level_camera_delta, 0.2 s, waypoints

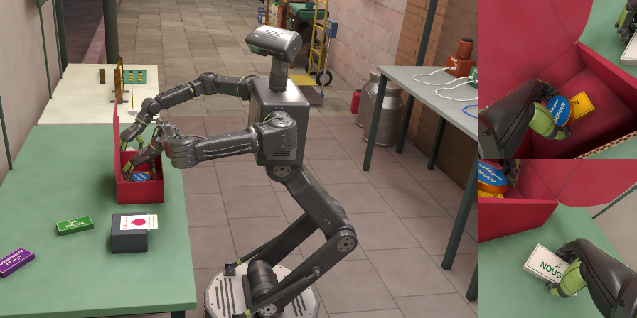R -402 948 1865, 0 100 0, -79 0 -62, 54, tips 15 11 124, 21 80 125, 4 81 125, -12 80 122, -28 79 109. L -323 927 1634, -1 100 -1, 99 1 17, 75, tips 15 -3 125, 21 -92 126, 4 -93 126, -12 -88 121, -28 -90 109. Base. Camera 964, 3 45 89, 100 -6 0

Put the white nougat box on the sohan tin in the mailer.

R500500500500500500484t501513499i499494500m500496500r500499499l500500500 L500500500500500500512t500507500i500495500m500495500r500490500l501493497 B500500500
